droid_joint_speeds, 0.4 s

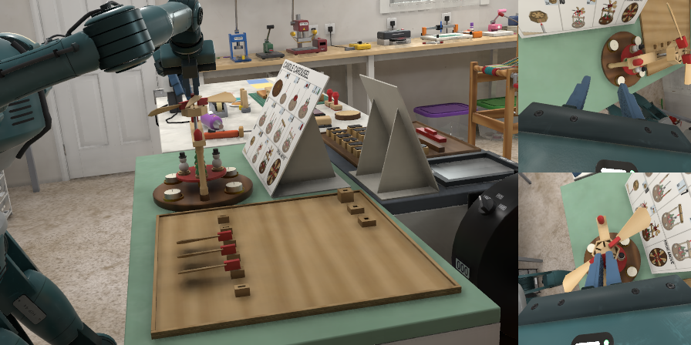R joints 106 12 -91 85 -64 58 -19, 450 133 257, 1 60 -80, 100 -1 1, 7. L joints 96 86 -85 99 -61 79 -10, 434 381 213, 25 -51 -82, -44 -82 37, 48. Torso joints 405. Base. Camera 429 -1167 450, 12 95 -29, 99 -14 -8

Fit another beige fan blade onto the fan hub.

[0.01, 0.00, -0.09, 0.02, 0.03, -0.08, -0.02, 1.00, 0.00, 0.00, 0.00, 0.00, 0.00, 0.00, 0.00, 0.56, -0.001, 0.000, 0.000, 0.000]
